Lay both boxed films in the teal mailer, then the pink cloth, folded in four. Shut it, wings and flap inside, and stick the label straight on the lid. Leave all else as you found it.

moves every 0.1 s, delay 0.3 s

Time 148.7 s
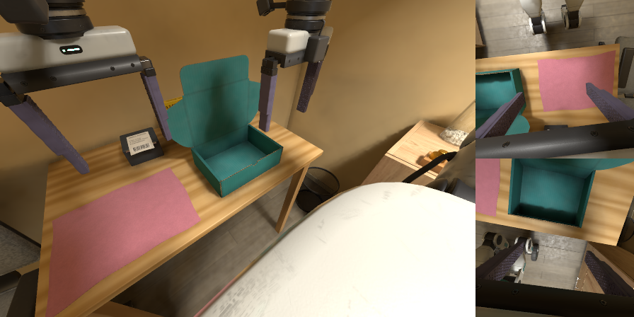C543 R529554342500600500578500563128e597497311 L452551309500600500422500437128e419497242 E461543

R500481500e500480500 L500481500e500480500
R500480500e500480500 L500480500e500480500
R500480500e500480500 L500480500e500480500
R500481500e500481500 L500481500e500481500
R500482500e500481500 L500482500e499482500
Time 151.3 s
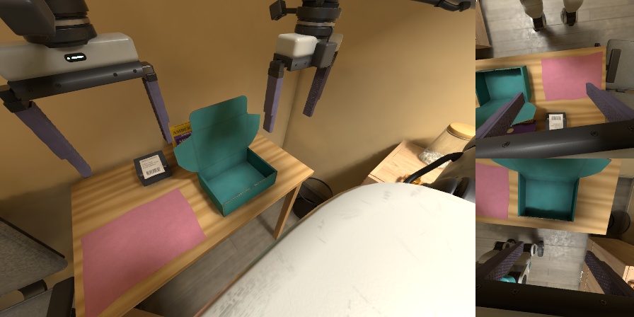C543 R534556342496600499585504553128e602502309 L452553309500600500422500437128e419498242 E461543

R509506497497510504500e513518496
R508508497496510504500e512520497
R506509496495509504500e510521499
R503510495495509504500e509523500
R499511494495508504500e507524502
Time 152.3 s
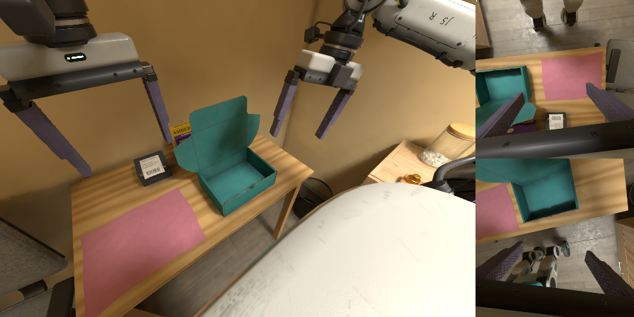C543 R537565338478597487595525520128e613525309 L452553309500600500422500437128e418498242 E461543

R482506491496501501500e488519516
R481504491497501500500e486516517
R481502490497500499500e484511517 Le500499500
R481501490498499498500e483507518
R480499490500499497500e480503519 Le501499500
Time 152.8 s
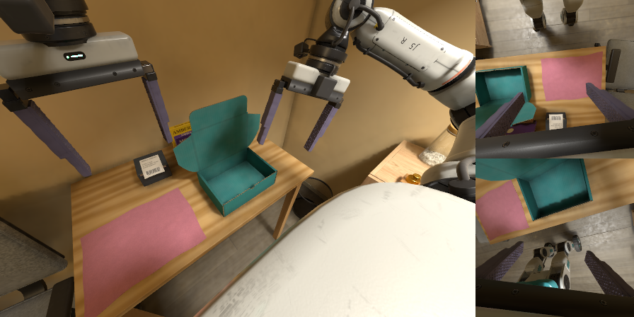C543 R528569333475595480595528514128e607536317 L452552309500600500422500437128e418498242 E461543

R482498491501499496500e480498517 Le501499499
R485497493502499496500e481496516
R486497494503499495500e481493514 Le500498500
R488497495504499495500e482490511
R490495496505499495500e483488510
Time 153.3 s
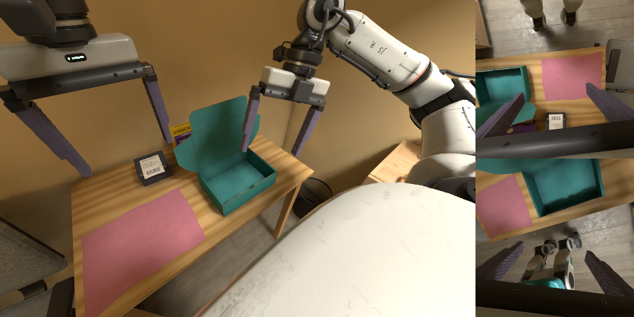C543 R519569328481596480596522515128e597537326 L452553309500600500422500437128e419497242 E461543

R493494497505500495500e485487508
R494495498505501495500e488485506
R496496498505501495500e488486505
R497495499505500496500e489488504
R497495500505500496500e492488503
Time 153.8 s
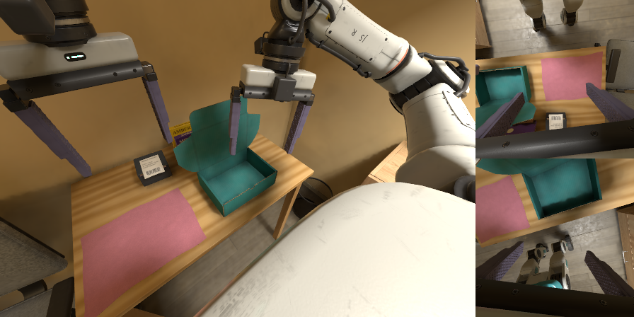C543 R514566326492599489598510517128e588530331 L452552309500600500422500437128e419497242 E461543

R498496501505501497500e493490502
R499497501504501498500e495493501
R500498500503501498500
R500498500
R500499500501500499500
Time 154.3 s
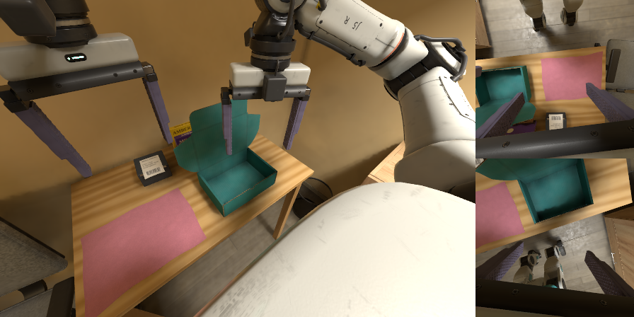C543 R513564326498600498599502516128e583524333 L452553309500600500422500437128e419497242 E461543

hold
hold
hold
B500500496
B500500489
B500500482
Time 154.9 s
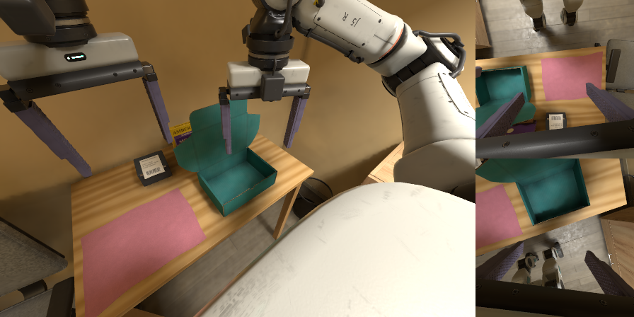C543 R513563326500600500599500516128e582523333 L452552309500600500422500437128e419497242 E461543

B500500476
L501500500 B500500469
B500500462
R501500500 B500500456
L501500501 B500500450
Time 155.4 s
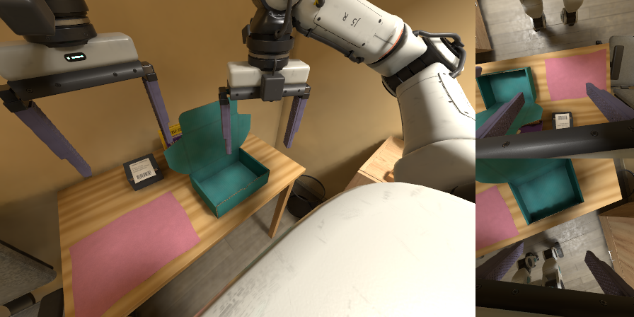C543 R513563326500600500599500516128e582523333 L452553309500600500422500437128e419497242 E461543

B500500445
B500500440
R501500500500501500500 B500500435
B500500431
B500500427
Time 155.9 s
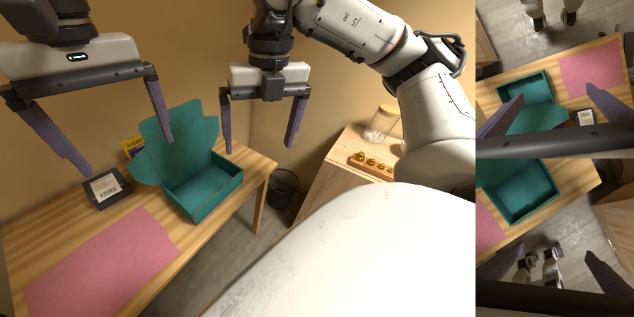C543 R513563326500600500599500516128e582523333 L452553309500600500422500437128e419497242 E461543

B500500424
B500500422
B500500420
L501500500 B500500418
B500500417
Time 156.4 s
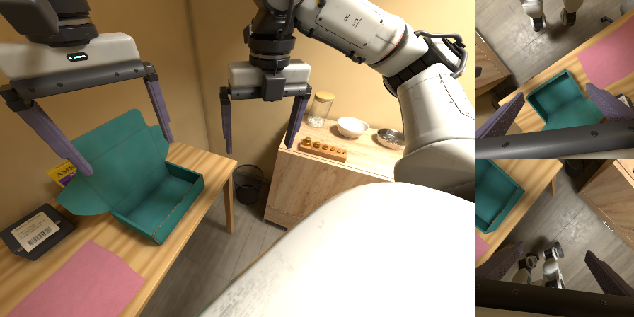C543 R513563326500600500599500515128e583523333 L452553309500600500422500437128e419497242 E461543

B500500417
B500500417
B500500418
B500500420
B500500422
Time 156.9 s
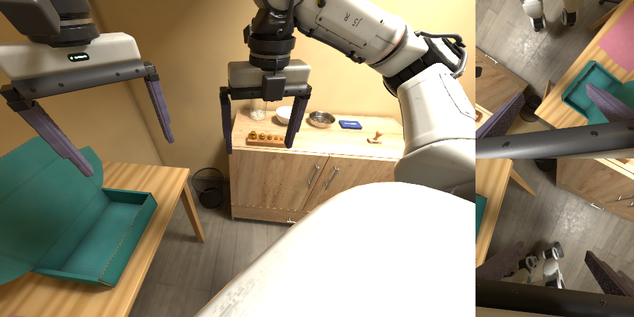C543 R513563326500600500599500515128e583523333 L452553309500600500422500437128e419497242 E461543

B500500425
B500500428
B500500432
B500500436
L499500500 B500500441
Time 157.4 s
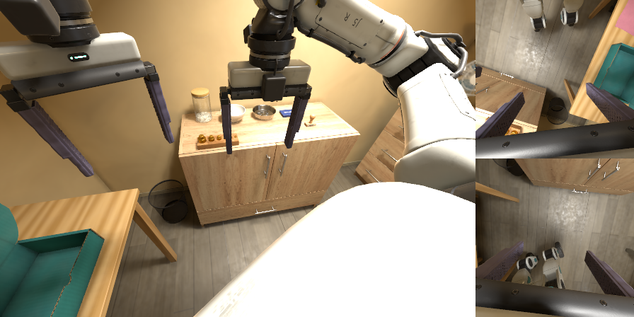C543 R513563326500600500599500515128e583523333 L452553309500600500422500437128e419497242 E461543

B500500446
B500500452
R499500500 B500500458
B500500464
L499500499 B500500470
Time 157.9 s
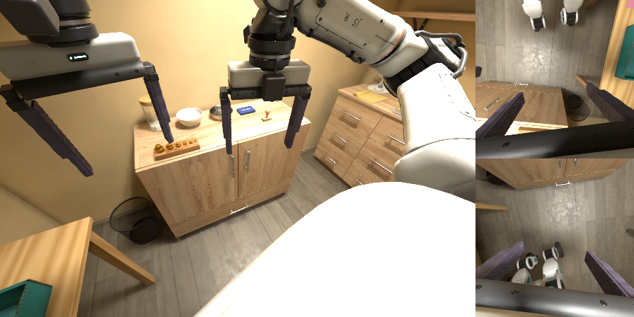C543 R513563326500600500599500515128e583523333 L452553309500600500422500437128e419497242 E461543

B500500477
B500500484
R499500500500499500500e500496499 B500500491
B501500499
B506500510
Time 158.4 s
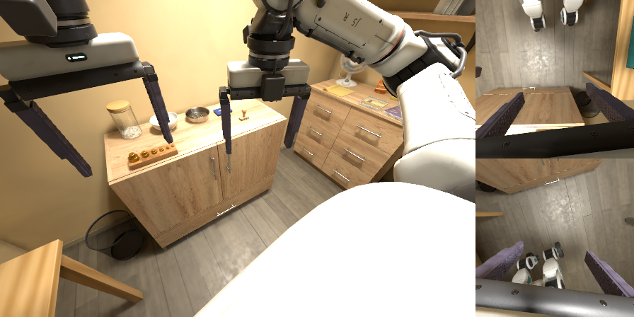C543 R513563326500600500599500515128e582523333 L452553309500600500422500437128e419497242 E461543

B515500523
L498501501 B524501535
R497501502 L497501501 B531501547
B537502557
L499500499 B542503565
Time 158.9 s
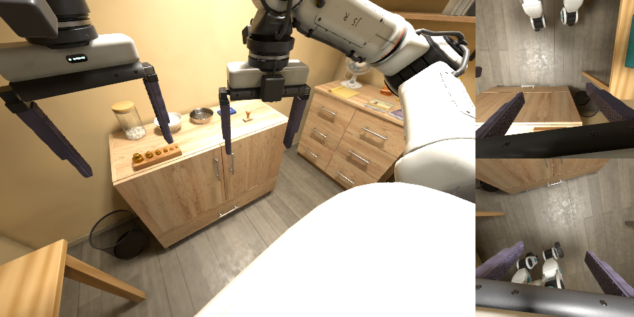C543 R513563326499600500599500516128e582523333 L452553309500600500422500437128e418497242 E461543

R499500500 B546503571
B547503574
L499500500 B547503574
B546503571
B543503567
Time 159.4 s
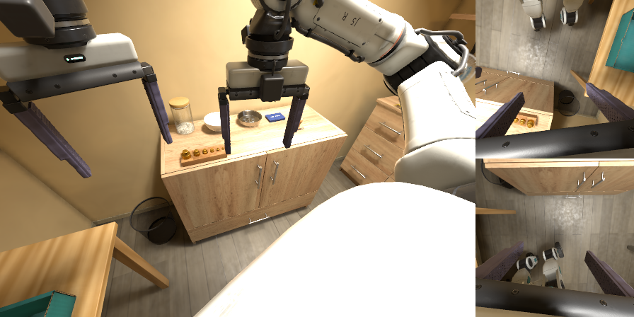C543 R512563326500600500599500516128e582523333 L452553308500600500422500437128e418497242 E461543

B539503560
B533502551
B525501540
B517500528
R502499499 L503499499 B509500515
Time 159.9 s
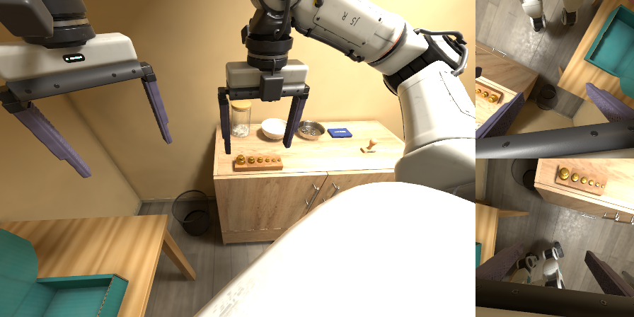C543 R512563326500600500599500516128e583523333 L452553308500600500422500437128e419497242 E461543

R502500499 L503499500
R502500499
hold
hold
hold
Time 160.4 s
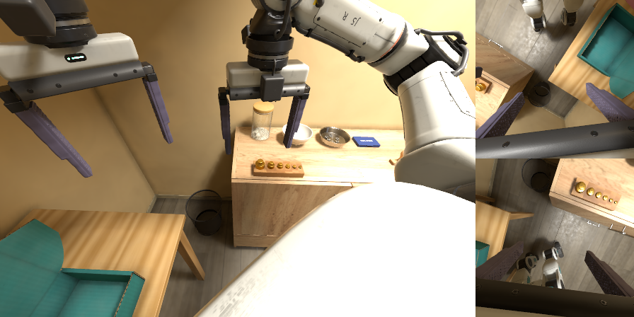C543 R513563326500600500599500516128e583523333 L452553309500600500422500437128e419497242 E461543

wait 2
E502500
E518502
E547506
E581510
E607514
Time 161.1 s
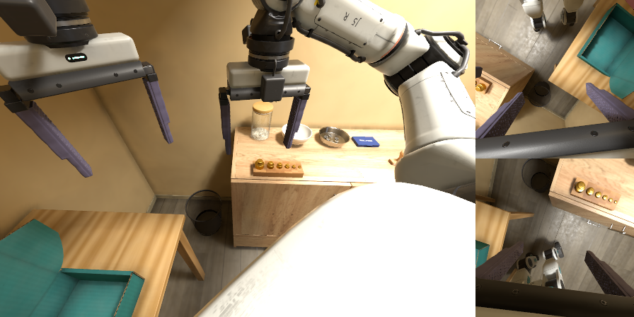C543 R513563326500600500599500515128e583523333 L453553309500600500422500438128e419497243 E461543

E618515
E611514
E587511
E553507
hold
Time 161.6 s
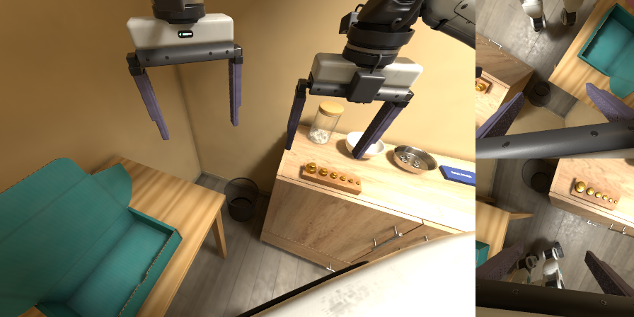C547 R556562310500600500595500468128e621521283 L495551323500600500402500481128e434496280 E489547

hold
hold
hold
hold
hold
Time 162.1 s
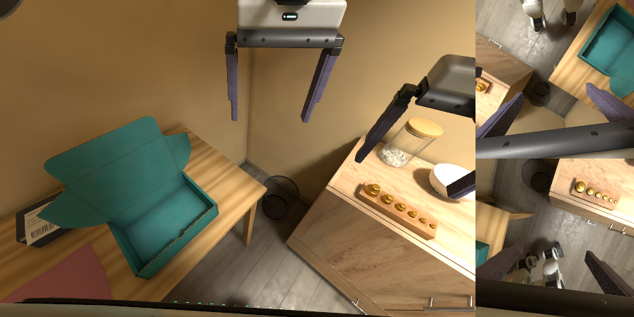C549 R574562295500600500584500446128e631521253 L517551322500600500400500505128e448495295 E503549

L487500504500496500500
L473500509500491500500
L457499514499485501500
L446499516499479501500
L442500518499473501500e458498495
L442500518499470502460e462498492
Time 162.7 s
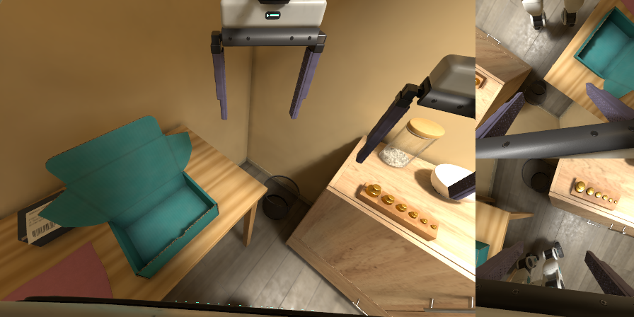C549 R574562295500600500584500446128e631521253 L506551326500600500400500492128e439495295 E503549

L443499518499469503460e467500492
L444499519499467503460e471500491
L446498518499466503500
L447498517500467503460
L449500517500467503460
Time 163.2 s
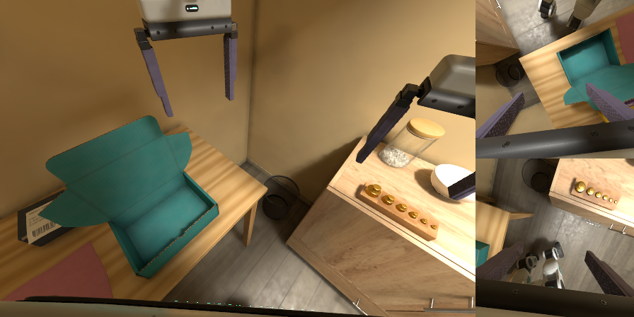C549 R574562295500600500584500446128e631521253 L475550336498600497421496439116e418495291 E503549

L449502516500467504500
L449506515501467504500
L449510513501467504500e484503493
L449516511501467504500
L449521509501467504500
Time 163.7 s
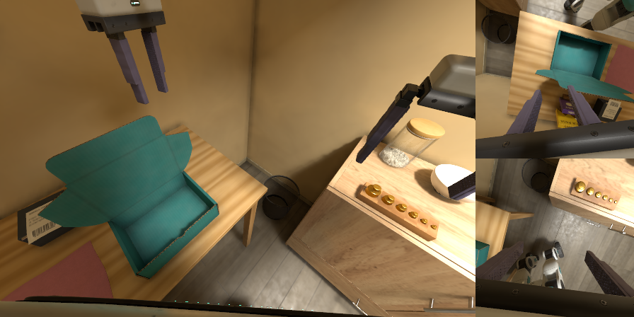C549 R574562295500600500584500446128e631521253 L446551345495600494473493404054e407497288 E503549

L450528507501467504500
L451533504502468505500
L453539502502470505500
L457542500501473504500e483515494
L465543500501478503500e485518496
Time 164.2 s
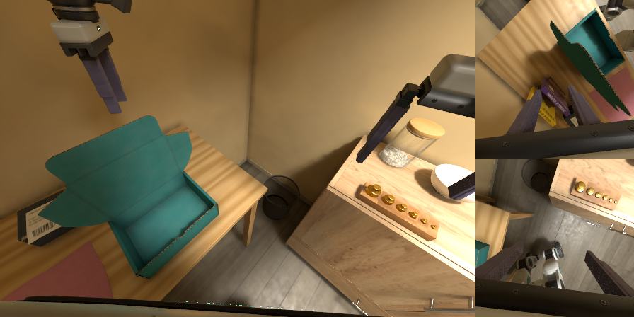C549 R574561295500600500584500446128e631521253 L418564349492599492536495407054e397503284 E503549

L473540500501483503500e486522497
L483533499501489502500
L492525500501495501500
L497513500
L500504500
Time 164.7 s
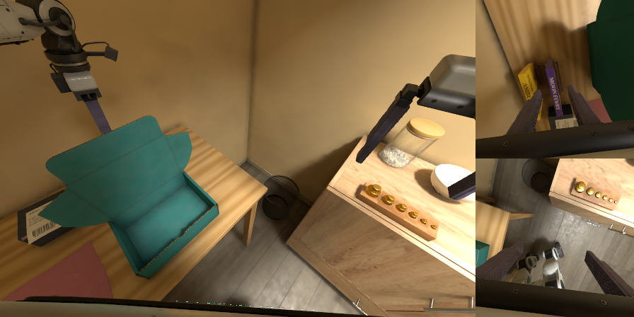C549 R574562295500600500584500446128e631521253 L401586349490599490569499427054e389513283 E503549

hold
hold
L500507500
L500516500
L499526500500499500500
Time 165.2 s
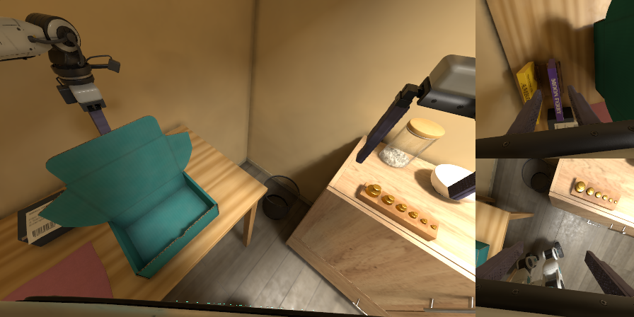C549 R574562295500600500584500446128e631521253 L400590349490599490569500428054e389515283 E503549

L499532501
L500533501e498519503
L501529500
L500522500
L500515500
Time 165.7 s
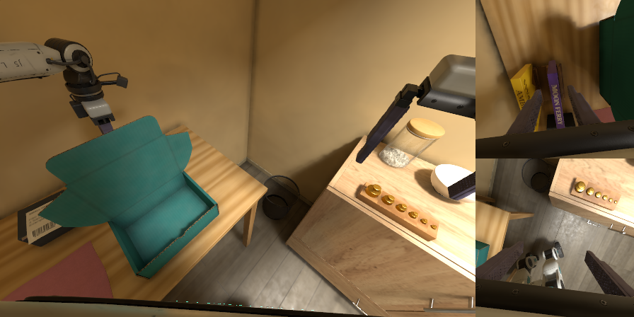C549 R574562295500600500584500446128e631521253 L400604349490599490570500429054e388521285 E503549

L500508500
hold
hold
L500500500500500500460
L500500500500500500460
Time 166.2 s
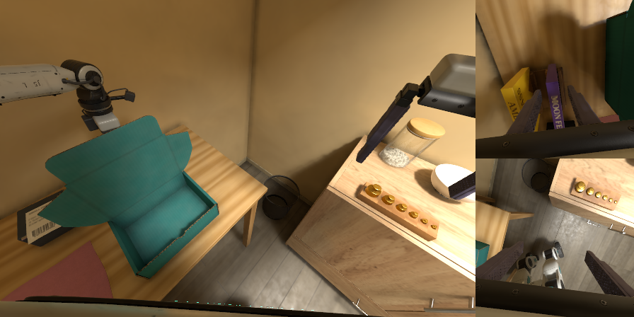C549 R574561295500600500584500446128e631521253 L400611349490599490570500429054e388524286 E503549

L500500500500500500460
L500500500500500500460
L500500500500500500478
hold
hold
hold
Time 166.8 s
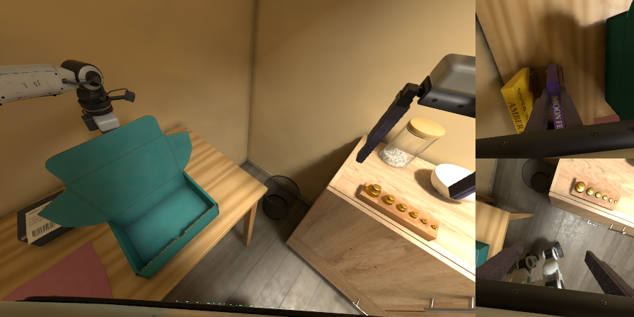C549 R574561295500600500584500446128e631521253 L400611349490599490570500429022e388524286 E503549

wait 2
L500492500
L500483500
L500473500
L501465499
L505456498500500501500
L509450497501500501500
L514446494502500502500
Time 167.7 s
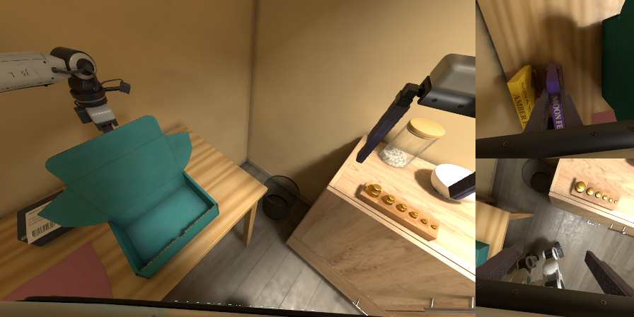C549 R574561295500600500584500446128e631521253 L400600349490599490570500429022e388520284 E503549

L517445492502500503500e504474493
L519446491503500504500e506473493
L521447489503500504500e507475494
L522448487503500504500e508476494
L523449486504500505500
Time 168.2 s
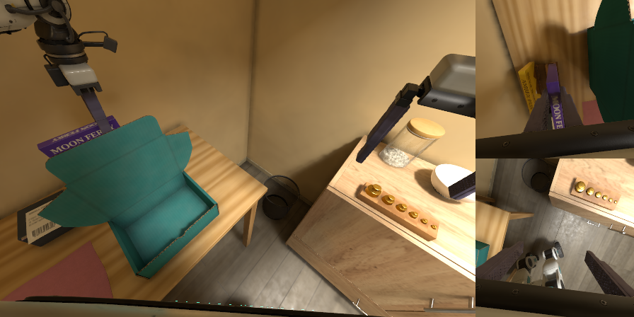C549 R574561295500600500584500446128e631521253 L408571346486599495570507429022e388508280 E503549

L526450484504499505500
L528452482504499505500e515473493
L530455480505500505500e518467488
L532459477505500505500
L535465473504500505500
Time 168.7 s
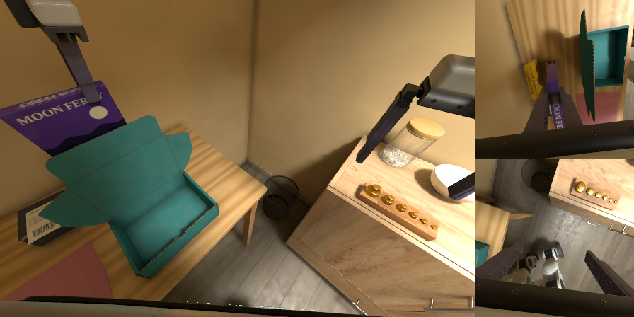C549 R574562295500600500584500446128e631521253 L421544337477597503569518430022e394494276 E503549

L538473470504500506500
L540487468505500506500
L539503467505500505500
L533524472505500505500
L525542480504500505500
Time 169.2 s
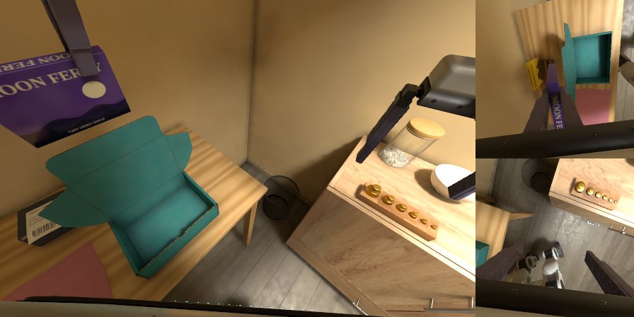C549 R574562295500600500584500446128e631521253 L441527322467594513567533433022e404481271 E503549

L518552487504500504500
L512556491504499504500e512504513
L508557494504499504500e516505516
L506557496503500504500e518508520
L504557497503500503500e520511522
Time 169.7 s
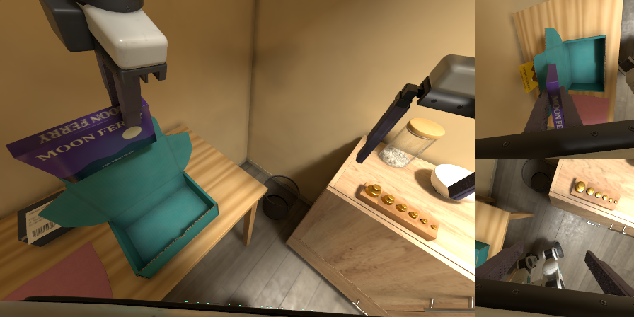C549 R574562295500600500584500446128e631521253 L454549312458588522564545437022e411479274 E503549

L502556498503500503500e523514524
L502552499502500503500e523516523
L501546499502500502500
L501536500
L500525500
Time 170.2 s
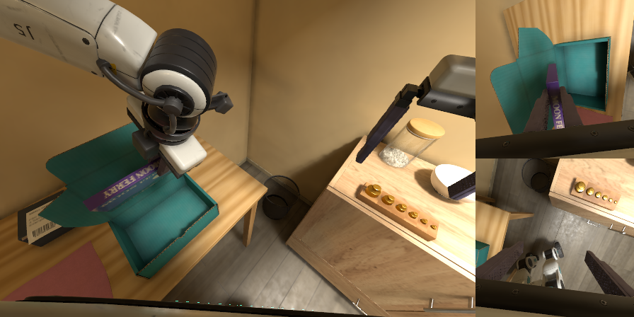C549 R574562295500600500584500446128e631521253 L456581310453584527561553441022e423486286 E503549

L500513500
hold
L500499499500500501500
hold
L500500500
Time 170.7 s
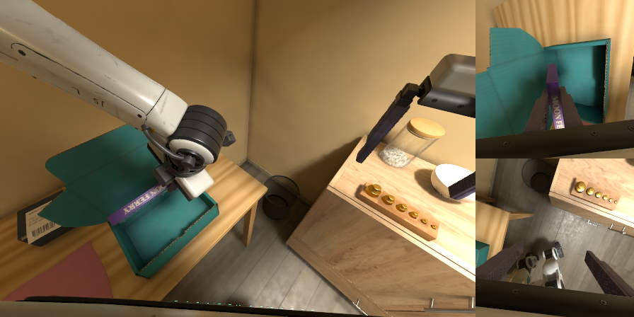C549 R574561295500600500584500446128e631521253 L456593310452583528560554441022e428492292 E503549

L497507504
L494516508
L490526512
L487533514e496525514
L489535512500499500500e490535516
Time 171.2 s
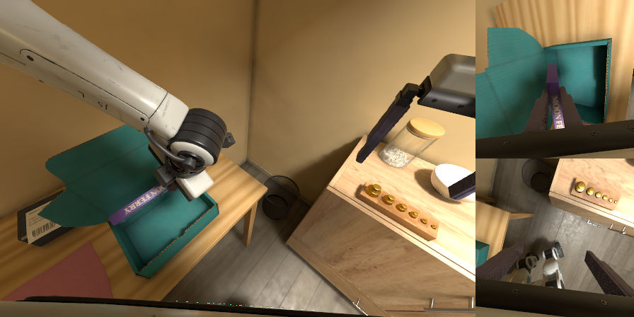C549 R574561295500600500584500446128e631521253 L455596312452583528560554441022e428494293 E503549

L492532509e488539515
L495525505e492531510
L497518503500500500540e495522506
L499510501500500500540e497513503
L500503500500500500540
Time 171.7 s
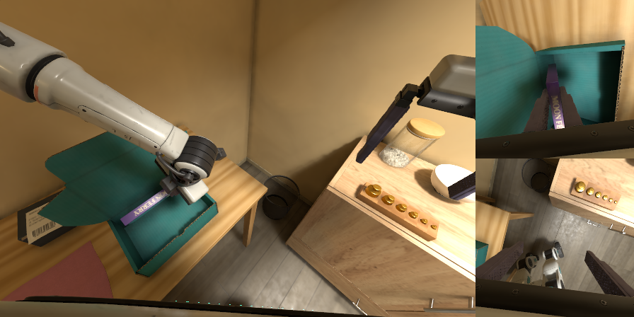C549 R574562295500600500584500446128e631521253 L450613317452583527561554442022e424511300 E503549

L500499500500500501540
L500499500500500501540
L500500500500500500540
L500500500500500500540
L500500500500500500540
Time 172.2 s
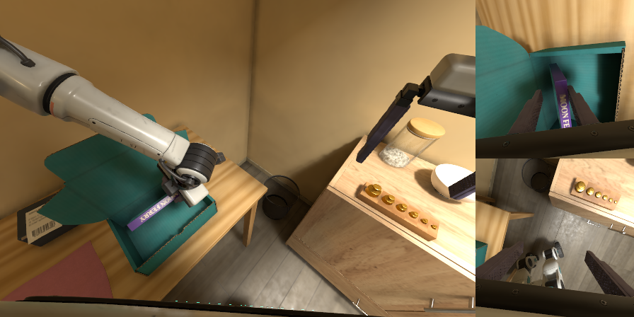C549 R574561295500600500584500446128e631521253 L449616318451583527561554442062e423514301 E503549

L500500500500500500540
L500500499500500500534
hold
hold
hold
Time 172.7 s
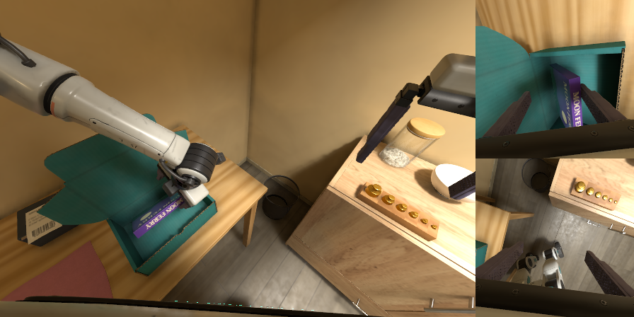C549 R574561295500600500584500446128e631521253 L449616318451583527561554442102e423514301 E503549

hold
hold
L501504500499500499500
L502510499498500497500
L502516497496500496500e488514501
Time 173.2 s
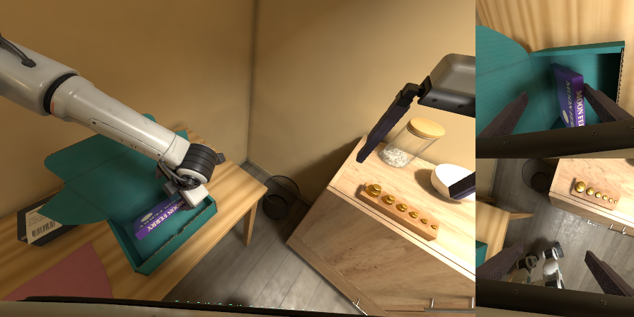C549 R574561295500600500584500446128e631521253 L450616318451583527561554442112e423514301 E503549

L502520497495500495500e483522501
L503521497495500494500e484521500
L503521497494501493500
L502522498494501493500
L501521499494500493500
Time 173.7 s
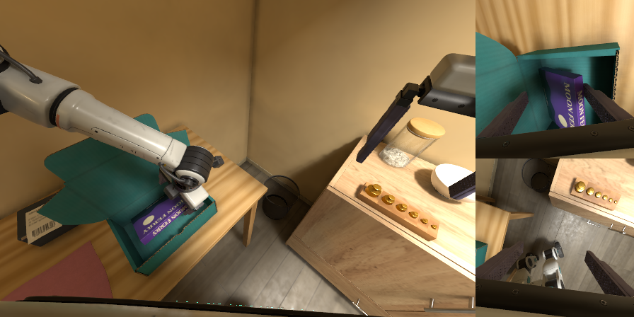C549 R574561295500600500584500446128e631521253 L451625316458588521565545439113e417522302 E503549

L500518499494500494500
L500513500495500495500
L500507500
hold
hold
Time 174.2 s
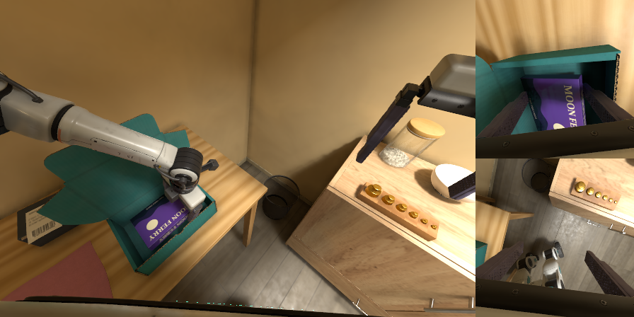C549 R574561295500600500584500446128e631521253 L451635316469594510569530434113e411529300 E503549

hold
L503487497
L506473494
L508458492
L509447490e498468493
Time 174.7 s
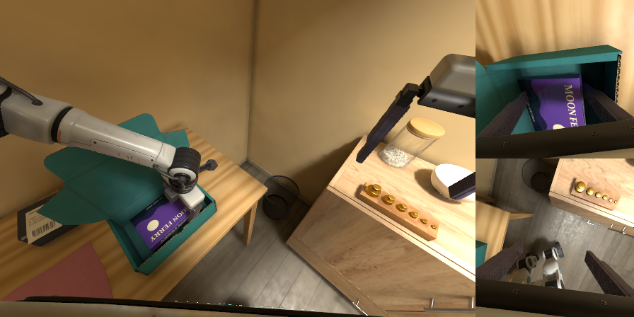C549 R574561295500600500584500446128e631521253 L452633315469595510569529434112e411528300 E503549

L507442491499500500500e494464489
L503441492499500499500e490468485
L500441493499500498500e485471481
L498440495498500498460e484473480
L496440497498500498460e484476479
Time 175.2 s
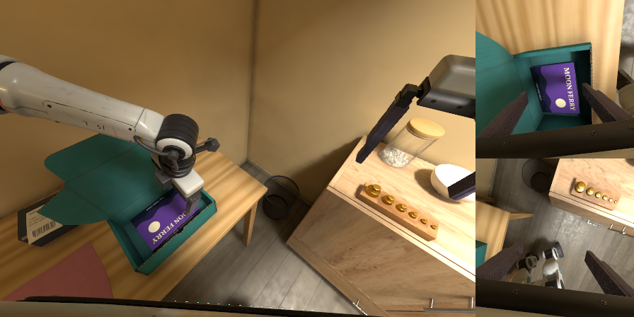C549 R574562295500600500584500446128e631521253 L455605311471595510569529434112e407512295 E503549

L495441499498500497460e485479478
L492442501498500497460
L488442505498500497475
L481445511498501497500
L475451517498501496500
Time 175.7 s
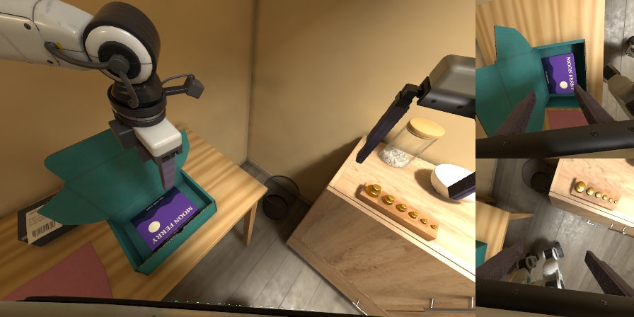C549 R574562295500600500584500446128e631521253 L453573309476597509570523433072e397499283 E503549

L467464526498500496500
L460477533498500497500e488500488
L457491537498501497500e490500489
L456502538499501496500e491508495
L456512539499500496500e491515501
